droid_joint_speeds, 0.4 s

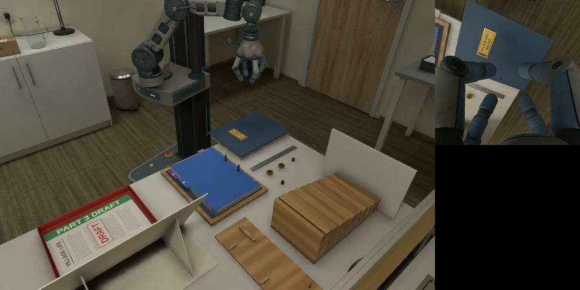R joints -42 -77 29 70 0 81 -28, -33 503 1035, 0 0 -100, -84 54 0, 50, tips 0 -34 157, 34 0 157, 0 35 158, -35 0 157. Torso joints 584. Base. Camera 1012 1219 1597, -61 -53 -59, -65 76 -1

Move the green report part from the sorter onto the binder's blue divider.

[0.00, 0.00, 0.00, 0.00, 0.00, 0.00, 0.00, 0.69, 0.000, 0.000, 0.000, 0.000, 0.000, 0.000, 0.000, 0.000, 0.000, 0.000, 0.000, 0.000, 0.000, -0.203, 0.014, -0.366]
